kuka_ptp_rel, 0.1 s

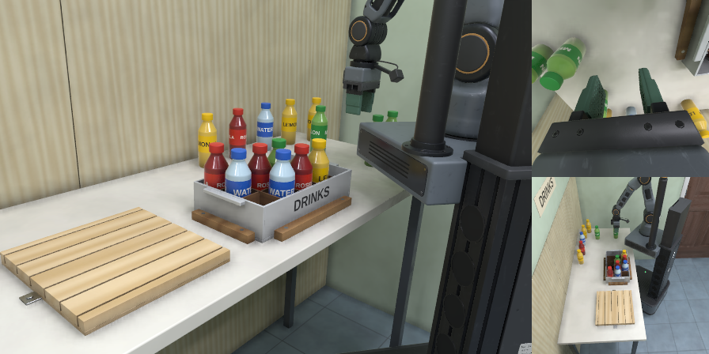R joints -30 9 141 1 30 -8, 304 144 179, 0 1 -100, -61 79 1, 48. Torso joints 572. Base. Camera -778 630 388, 92 -21 -33, -21 -98 4

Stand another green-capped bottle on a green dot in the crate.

PTP_REL {A1 4.46, A2 1.01, A3 -1.27, A4 0.04, A5 0.27, A6 -4.50}
